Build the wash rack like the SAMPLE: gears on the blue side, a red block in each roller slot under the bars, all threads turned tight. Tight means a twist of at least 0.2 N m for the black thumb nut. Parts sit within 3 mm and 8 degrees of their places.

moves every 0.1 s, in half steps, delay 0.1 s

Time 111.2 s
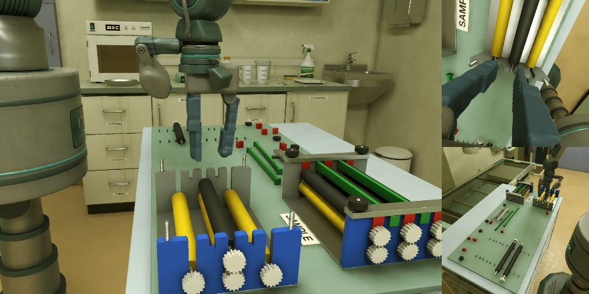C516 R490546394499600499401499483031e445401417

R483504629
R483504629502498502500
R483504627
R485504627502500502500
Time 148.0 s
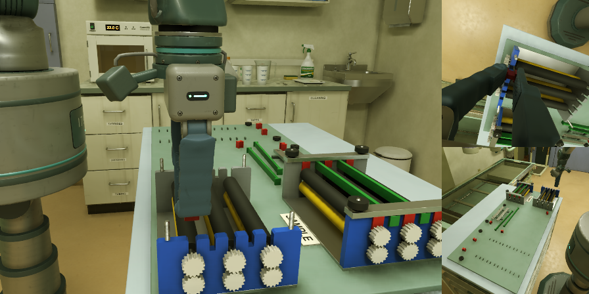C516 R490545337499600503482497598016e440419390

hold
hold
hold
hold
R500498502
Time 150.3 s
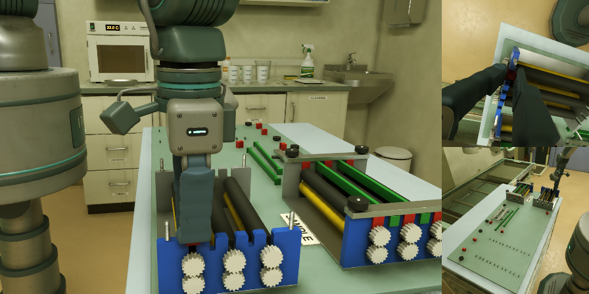C516 R490552338499600503482497598016e442423388

R498508502
R498506502
R498502502
hold
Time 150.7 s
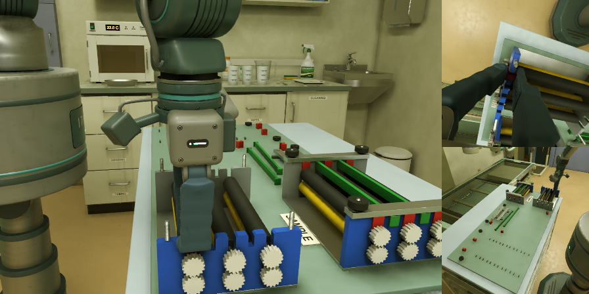C516 R490554338500600503482497598016e442425388

hold
R497496504500500500510
R497496504500500500507
hold
hold
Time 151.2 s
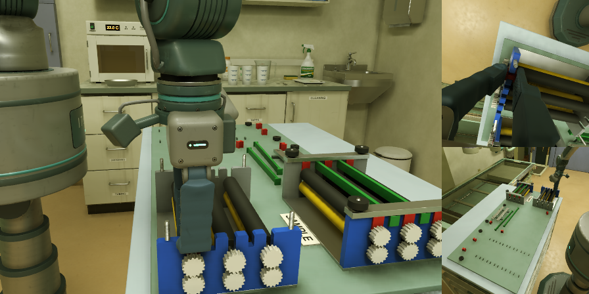C516 R490554338500600503482497598016e442425388

hold
hold
R498498502
hold
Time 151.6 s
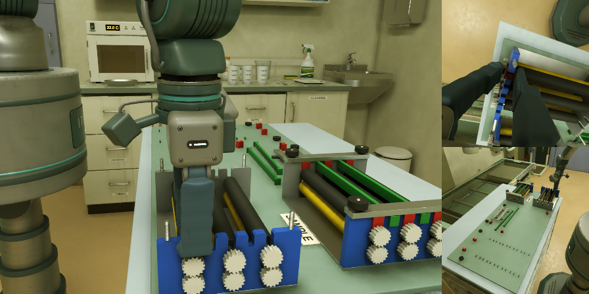C516 R490554338499600503482497598023e442424388

hold
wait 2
R497494504
R497490504
R497478504
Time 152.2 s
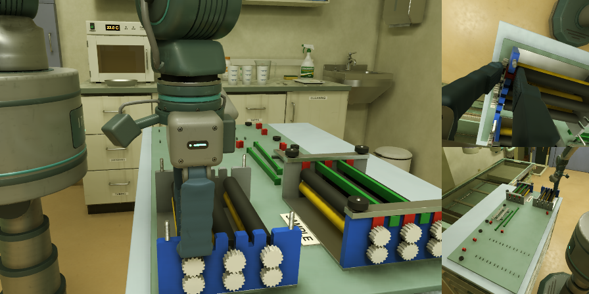C516 R490554338499600503482497598023e442424388

R497466506
R502450527500504500500
R507444554500508500500
R514460589498516500500
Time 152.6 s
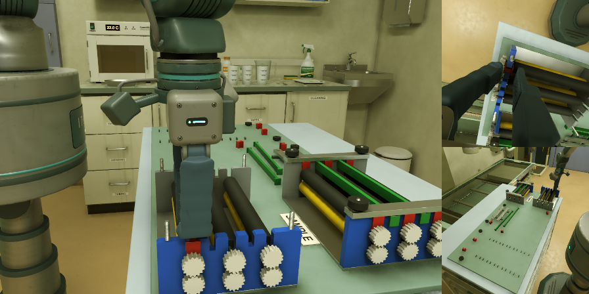C516 R490548340500600503483497598023e441419391

R518484616500526500500
R520500629500530500500
R521506631500530500500
R521510632502530500500
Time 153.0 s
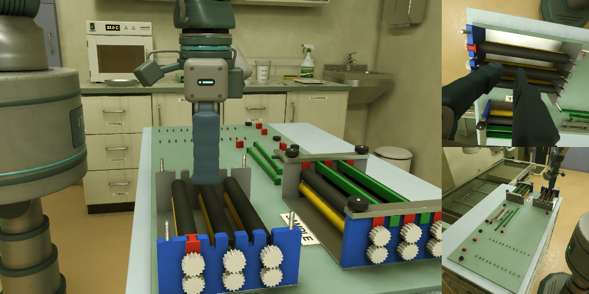C516 R494543363500600502500498600023e443409403

R520508629502530500500
R519508629502530500500
R521506630500530498500
R520508631500530500500
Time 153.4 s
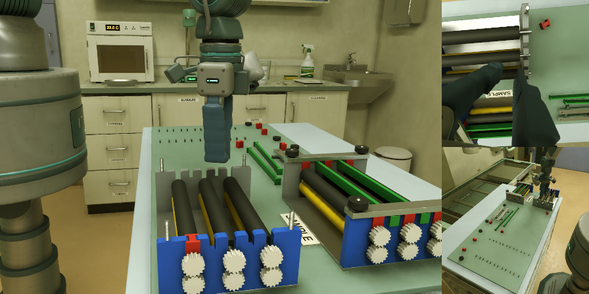C516 R500546394500600501525499597023e450404421

R522508631502530499500
R522508630502530499500
R521508628502530499500
R521508630502530499500
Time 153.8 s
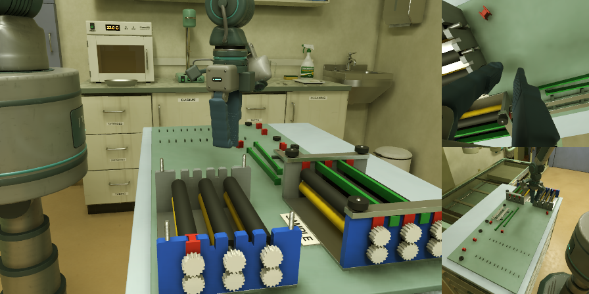C516 R505548421500600501546499589023e455403437

R520508631502530499500
R520508629500528500500
R521506630500528500500
R522508631502530499500
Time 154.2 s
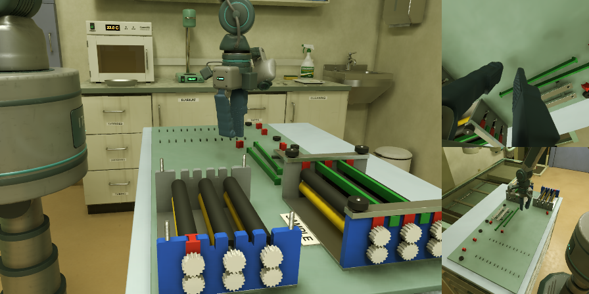C516 R509550445500600500562500579023e458404449

R521508630503530500500
R520508629503530500500
R520512626501530499500
R517524612501526498500
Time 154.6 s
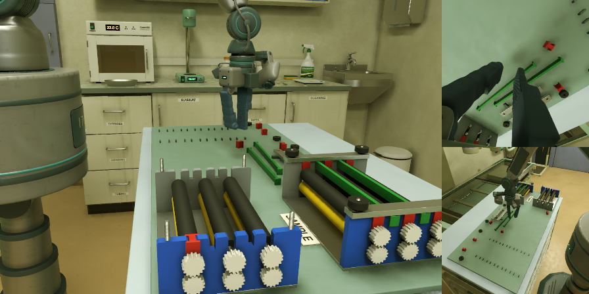C516 R514552473500600500578500563023e460408466

R512534590502520501500
R508536553502512501500
R505528522503506499500
R501514503
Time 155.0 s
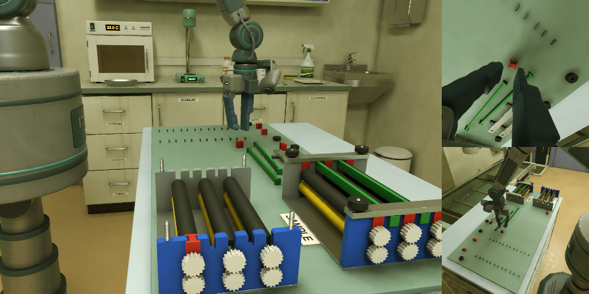C516 R517560493499600499586501550023e464417478

hold
R498498499
hold
hold
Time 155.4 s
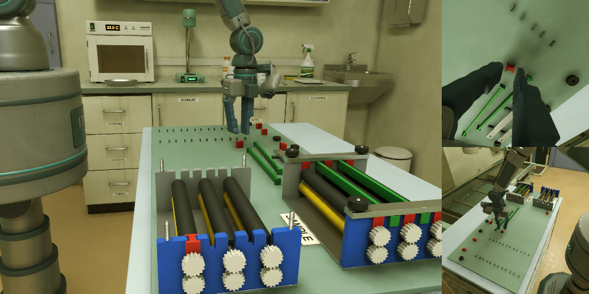C516 R517561493500600500587500550023e464418478

hold
R498498496
R499498495
hold
hold
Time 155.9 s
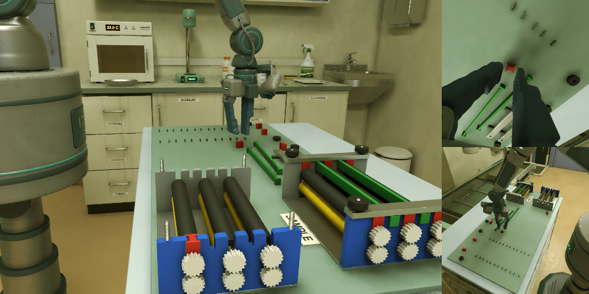C516 R517561493500600500587500550023e464418478

hold
R497504501
R496514502
R496526502500502500500
R497532501
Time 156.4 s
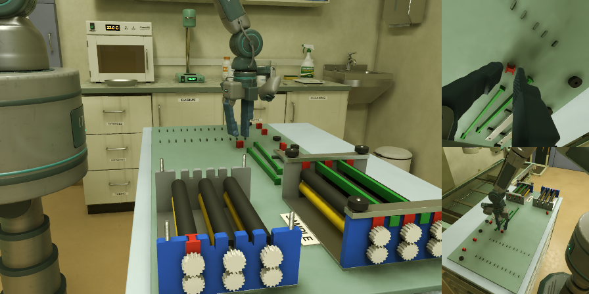C516 R517563493500600500587500550023e465419478

R498528499
R498518499
R497508498
R495502497
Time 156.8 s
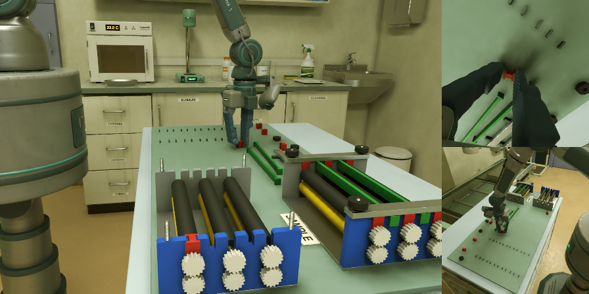C516 R517569493500600500587500549023e467423479

hold
hold
R498498499500500500489
hold
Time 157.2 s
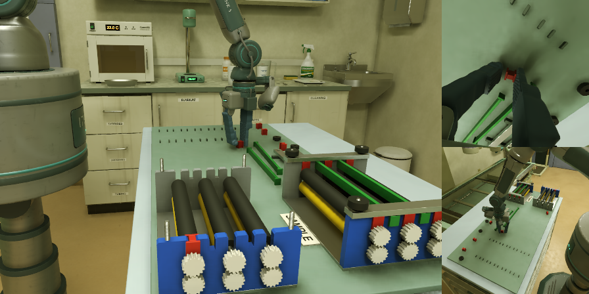C516 R517569493500600500587500549023e467424479

hold
R498498499500500500493
hold
hold
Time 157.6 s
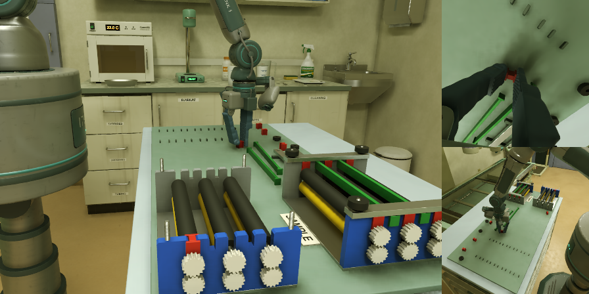C516 R517570493500600500587500549016e467424479

R498484499500500500504
R497470496
R489452478499494497500
R481444453501486498500
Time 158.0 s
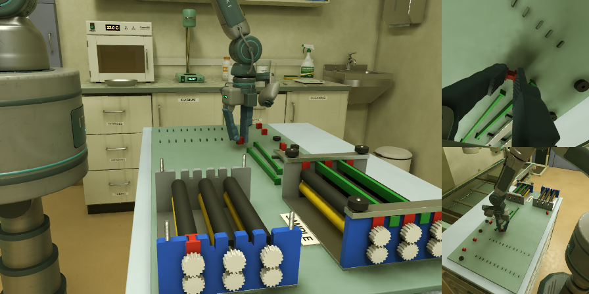C516 R516566492500600500587500549016e466422479

R470448420500474500500
R463460397499464502500
R460468386500460500500
R458474383500460500500
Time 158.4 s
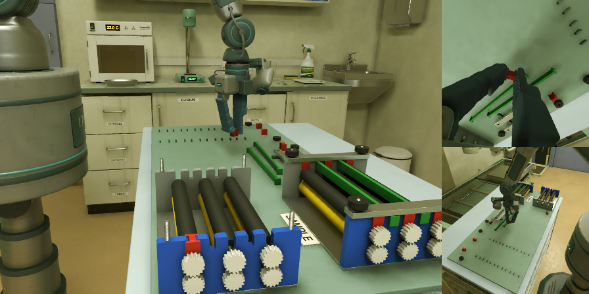C516 R509555471501600501572499570016e460408465

R457476385500460500500
R457476385497458500500
R457476384497458500500
R457476385498458501500
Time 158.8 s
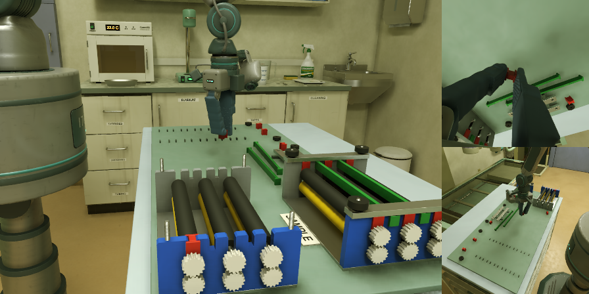C516 R501551450501600502551498586016e456402453

R456476385500458500500
R456474386500460500500
R457474386498460501500
R456476386498458501500
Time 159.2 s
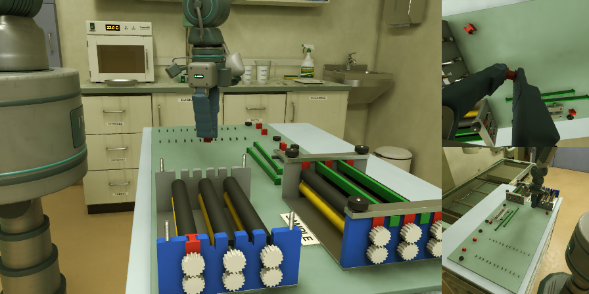C516 R492546425501600503523497597016e449397437

R457478384498458500500
R457480387498460502500
R463496400498466502500
R470512419498472502500
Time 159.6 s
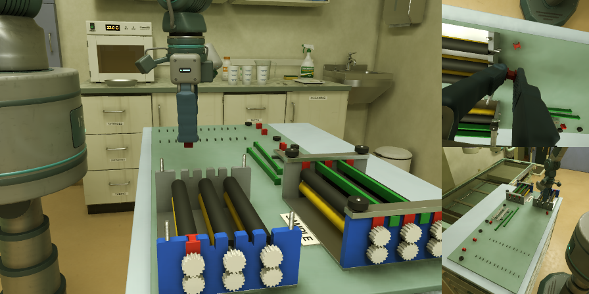C516 R483542401500600504493496600016e441395423

R482522450498482500500
R491522479
R496514497
hold
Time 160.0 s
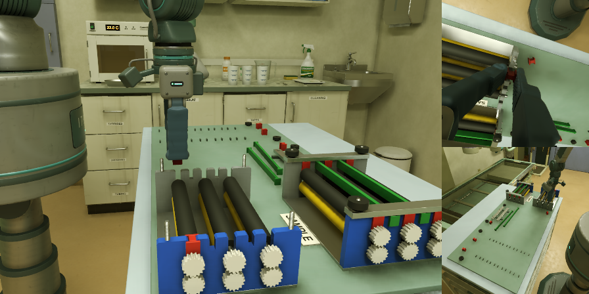C516 R480547392500600503482497598016e441399415

hold
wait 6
R498498502
R498502502
R500504502
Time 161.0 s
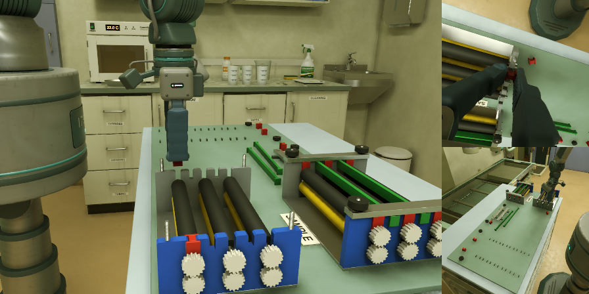C516 R480547392500600503482497598016e441399415

R500504502498498500500
R498504502
R498504502
R498506502
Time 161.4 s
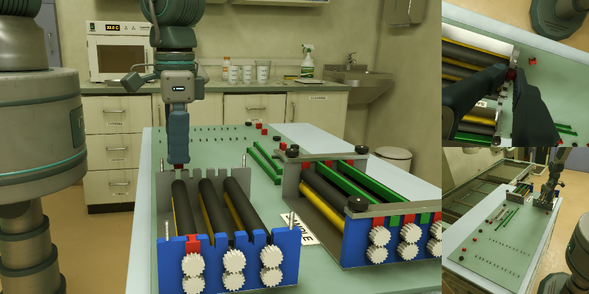C516 R480548392500600502482498598016e442400415

R498508502
R498508502
R498508502
R498508502
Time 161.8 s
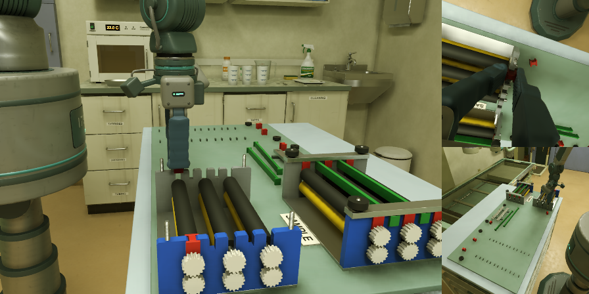C516 R480551392500600502482498598016e444401414

R498508502
R498508502
R498508502
R498506502
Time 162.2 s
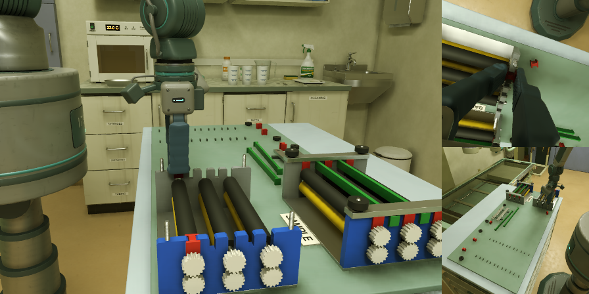C516 R480553392500600502482498598016e444403414

R498506502
R498506502
hold
hold
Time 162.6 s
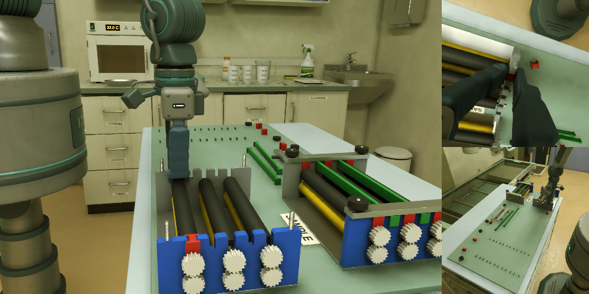C516 R480555392500600502482498598016e445404413

hold
hold
hold
R497498504500500500510
R497498504500500500507
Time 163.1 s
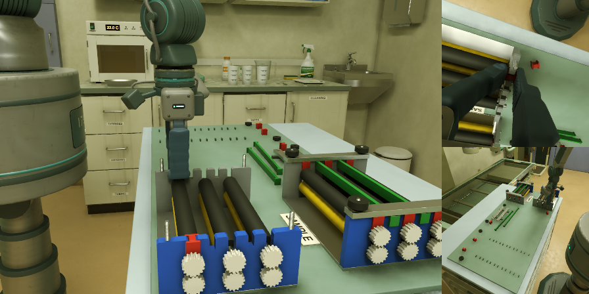C516 R480555392500600502482498598016e446404413

hold
hold
R498498502
hold
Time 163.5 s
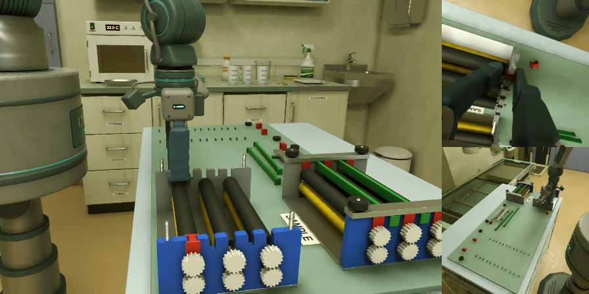C516 R480555392500600502482498598023e446404413

hold
hold
hold
hold
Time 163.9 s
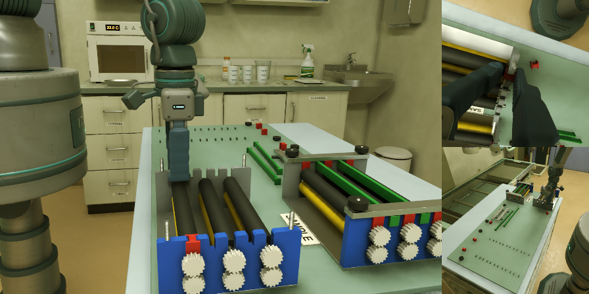C516 R480555392500600502482498598023e446404413

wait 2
R497494504
R497490506
R497480504
R499468506
